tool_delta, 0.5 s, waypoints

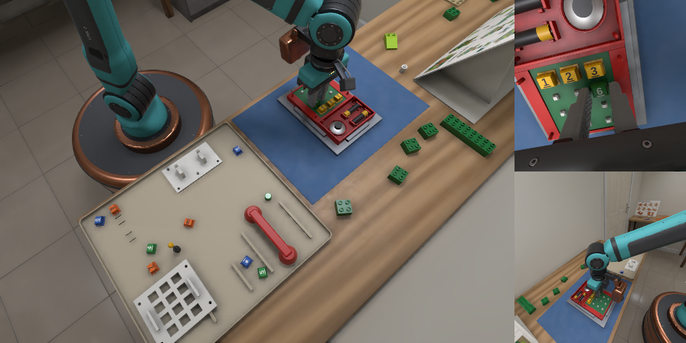R 131 595 481, 0 100 0, -78 0 -63, 22. Camera 646, -3 91 42, 100 3 0

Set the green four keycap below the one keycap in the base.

R509605458500500552508
